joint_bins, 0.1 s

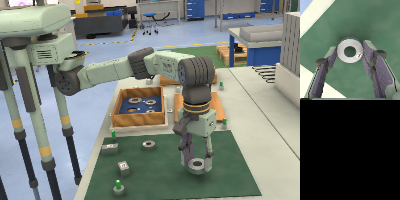R joints 22 105 92 50 77 98 58, 677 -491 901, 0 0 -100, -76 64 0, 51. Torso joints 577. Base. Camera 604 -1160 1357, -5 92 -38, 100 3 -8

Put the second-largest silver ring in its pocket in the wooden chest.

118 133 123 144 123 131 121 87 128 128 128 128
